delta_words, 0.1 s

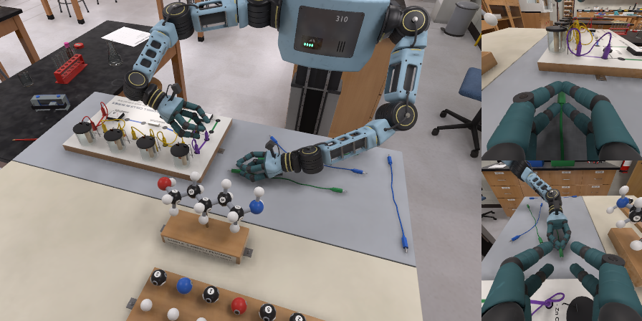R -112 566 711, 84 47 -27, -30 0 -95, 24, tips 19 -20 131, 19 20 131, -19 20 131, -19 -20 131. L 17 701 676, -93 33 16, 17 0 99, 0, tips 19 6 130, 19 -5 131, -19 -9 132, -19 8 131. Base. Camera 1585, 1 70 71, 100 -2 0

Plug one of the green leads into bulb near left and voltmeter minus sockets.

R right 0 open 1i500500500m500500500r500500500 L right 11 up 26 away 13 tipnear 3 cw 9 tipright 10t500488494i500519489m500521488r500479489 B500500500
